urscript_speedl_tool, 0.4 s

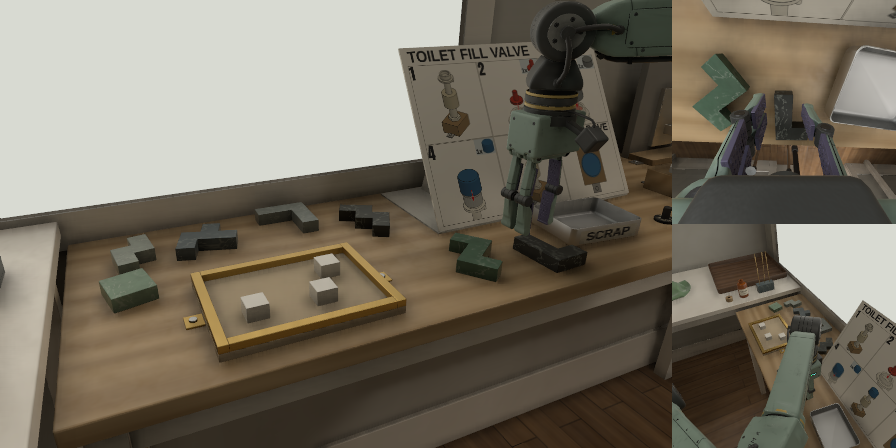R 278 287 672, 0 100 0, 90 0 45, 45. Base. Camera 344, 0 41 91, 100 0 0

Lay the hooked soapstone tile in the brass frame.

speedl(in_tool([-0.001, -0.002, 0.056, 0.00, 0.00, 0.00]), a=5)
rq_move(160)
set_base([0.000, 0.000, 0.000])
